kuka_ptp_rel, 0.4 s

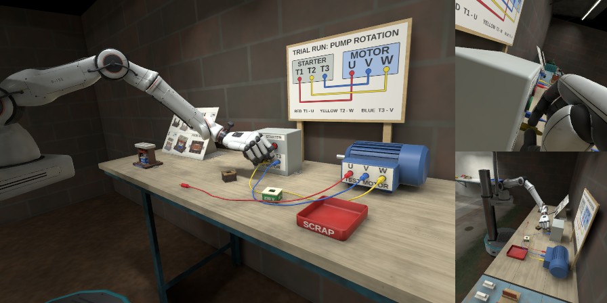R joints 40 66 68 97 -55 -14, 594 -671 829, 20 -51 -83, -35 -83 43, 0, tips 25 51 155, 26 78 157, 9 64 89, -14 61 79, -31 60 72. Torso joints 547. Base. Camera -343 -949 1111, 88 42 -22, 41 -91 -8

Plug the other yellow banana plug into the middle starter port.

PTP_REL {A1 -0.02, A2 -0.08, A3 0.09, A4 0.01, A5 -0.02, A6 0.03}
GRIP(0.5)
SET_thumb({thumb_x -2.7, thumb_y -14.6, thumb_z 8.2})
SET_index({index_x -2.6, index_y 13.5, index_z 9.9})
